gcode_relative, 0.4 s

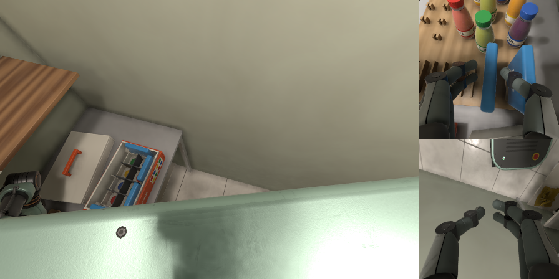R 183 -237 854, 15 0 -99, -1 100 0, 12, tips 0 -15 146, 12 14 147, -12 14 147. L 156 646 916, -65 21 -73, 35 93 -4, 37, tips 0 27 146, 12 -27 146, -12 -26 146. Base. Camera 113 -4 1686, 44 -4 -90, -10 -100 0

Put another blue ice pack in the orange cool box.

T1 G91 G1 X0.0 Y0.0 Z0.0 A0.0 B0.0 C0.0 S11.7
T2 G91 G1 X1.5 Y1.1 Z-14.9 A0.0 B0.0 C0.0 S19.5
T2 M100 (thumb) 0.0 -14.1 -4.0
T2 M100 (index) 0.0 10.0 -2.3
T2 M100 (middle) 0.0 9.3 -2.0
